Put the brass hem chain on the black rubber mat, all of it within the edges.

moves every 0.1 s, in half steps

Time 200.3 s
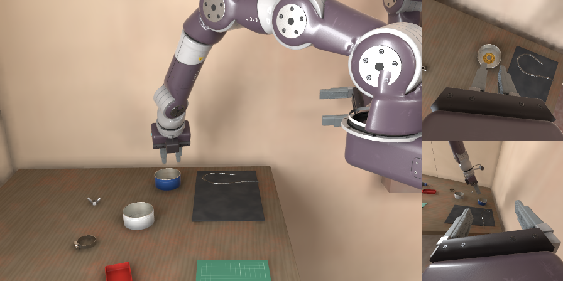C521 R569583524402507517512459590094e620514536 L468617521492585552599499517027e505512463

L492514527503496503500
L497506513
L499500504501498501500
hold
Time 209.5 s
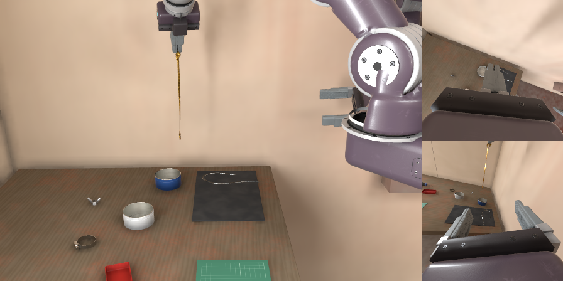C521 R569583524402507517512459590094e620515536 L477543526490580559599500517001e528467448

L568498459497504500500
L573500457496504499500
L573500457497504497500
L567502461499504499500
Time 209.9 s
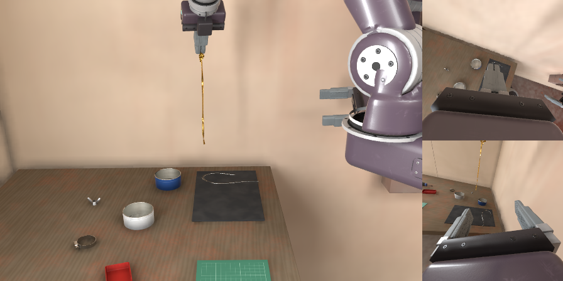C521 R569583524402507517512459590094e620515536 L492543517491581558599500515001e538460441

L559508467497504500500
L551520470496504499500
L541536475
L531554480497502497500
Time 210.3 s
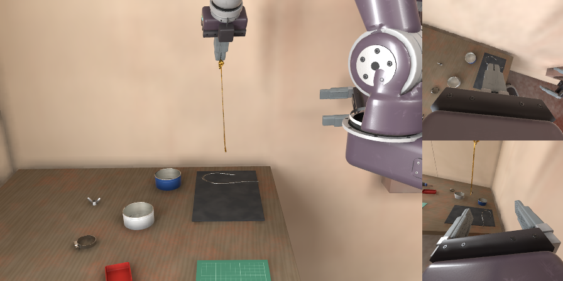C521 R569583524402507517512459590094e620515536 L503547511492582557599501513001e543457438

L522574485499504499500
L513588488499504499500e467528537
L508596488e459536546
L504598490497502500500e456548549
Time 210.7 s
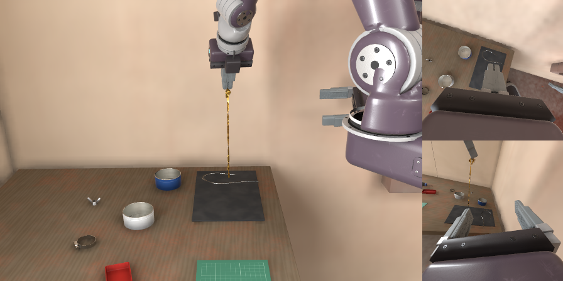C521 R569583524402507517512459590094e620514537 L506566509495583556599499510001e537463445

L501598493e455556548
L501600493500502500500
L501598490500502500500
L501598490
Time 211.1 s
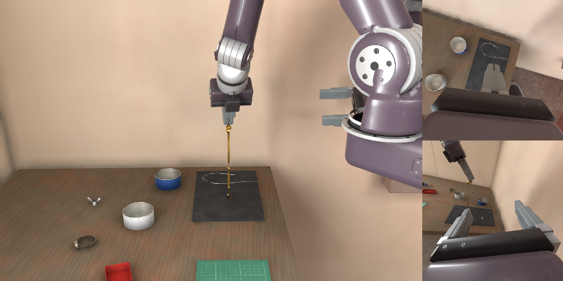C521 R569583524402507517512459590094e620514536 L506588508496583555600499509001e527476455

L501598490499502501500
L501598490
L501598490500502500500
L499598489
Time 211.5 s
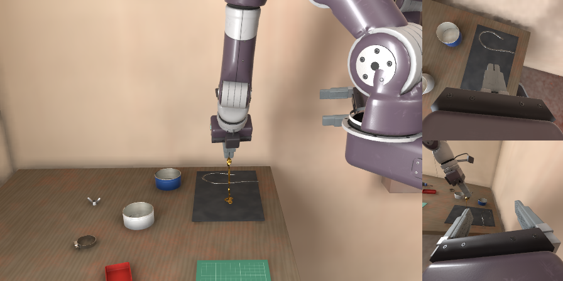C521 R569583524402507517512459590094e620514536 L507610506497584554600499507001e520495462

L501596487500502500500
L501590487
L499576489
L501560490500500503500
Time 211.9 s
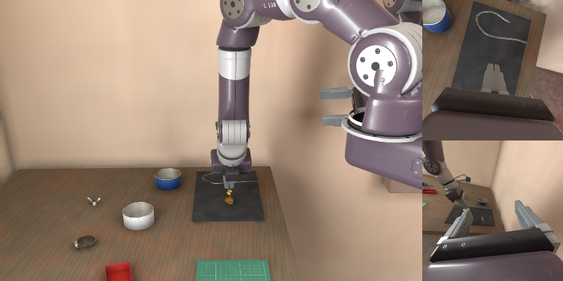C521 R569583524402507517512459590094e620514536 L506630504498584554600499506001e515513465

L500540494
L501524496500500500500
hold
hold
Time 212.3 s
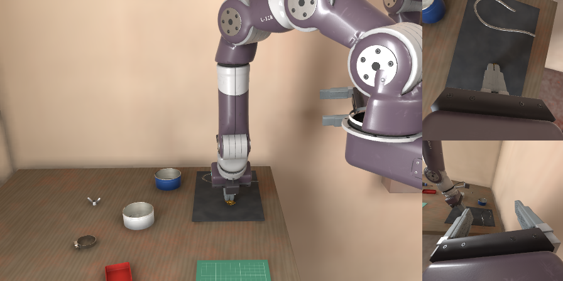C521 R569583524402507517512459590094e620514536 L506637503498584554600500505001e514519465

hold
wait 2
L500500500500500500529
hold
L501498499
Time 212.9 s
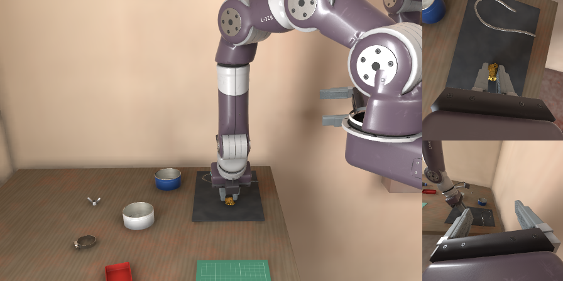C521 R569583524402507517512459590094e620515536 L506637503497584554600500506031e514519465

hold
L501494496501500501505
L500486494
L501474490500500500516
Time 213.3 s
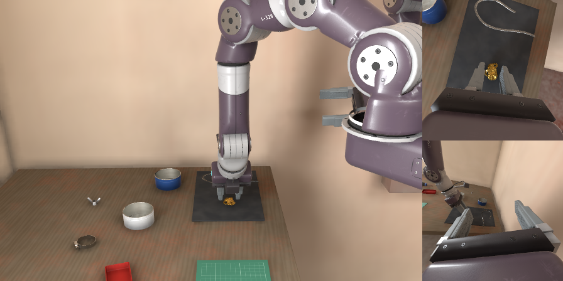C521 R569583524402507517512459590094e620515536 L506636503497584554600500506035e514518465

L500454484
L501436477500502500522
L503422473
L503418473500500500515
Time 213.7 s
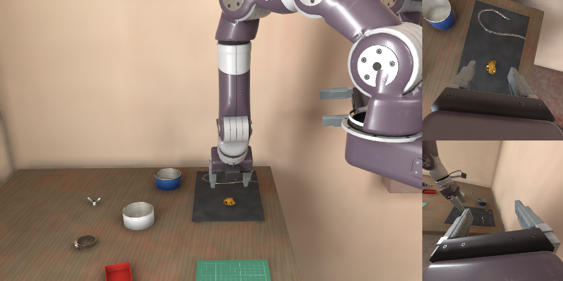C521 R569583524402507517512459590094e620515536 L507622499497584554600500505073e514505461

L501426474
L503440479499500499505
L502458486
L501476493
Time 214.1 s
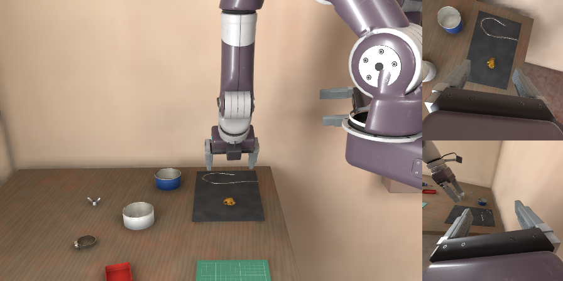C521 R569583524402507517512459590094e620515536 L507609494497584553600500506094e517492455

L500490497
hold
hold
hold
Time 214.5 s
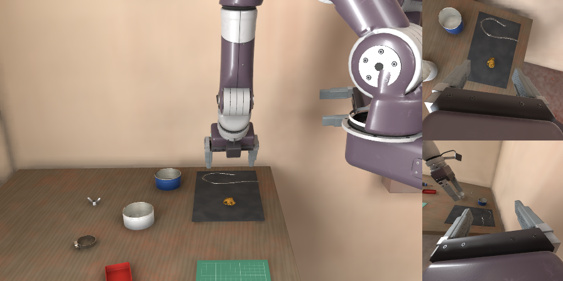C521 R569583524402507517512459590094e620514536 L507608494497585553600500505094e517491454

hold
hold
hold
hold
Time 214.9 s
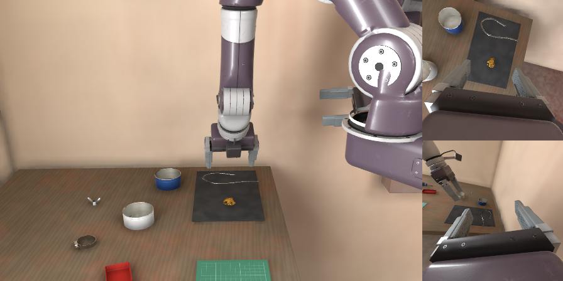C521 R569583524402507517512459590094e620514536 L507608494497585553600500505094e517491454

hold
hold
hold
hold
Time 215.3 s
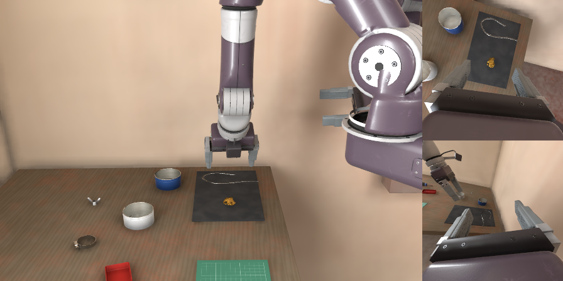C521 R569583524402507517512459590094e620514536 L507608494497585553600500505094e517491454

done
